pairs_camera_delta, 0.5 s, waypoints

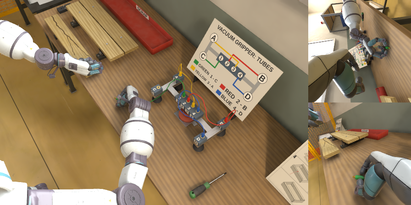R -185 -17 1497, -63 29 73, 30 -77 56, 9, tips 24 38 133, 26 80 136, 9 54 92. L -275 -195 1385, 61 -32 72, -77 -47 44, 10, tips 24 -37 133, 26 -79 135, 9 -54 93. Camera 1229, 0 -56 -83

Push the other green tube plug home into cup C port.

R: position x=-1 y=+5 z=+8 rotation rx=+0.1 ry=+0.0 rz=+0.0 grip=-3 thumb thumb_x=+0 thumb_y=+3 thumb_z=+0 index index_x=+0 index_y=-5 index_z=-1 middle middle_x=+0 middle_y=+0 middle_z=+0 | L: position x=+0 y=+0 z=+0 grip=+1 thumb thumb_x=+0 thumb_y=+0 thumb_z=+0 index index_x=-1 index_y=+0 index_z=+0 middle middle_x=+0 middle_y=+1 middle_z=+0
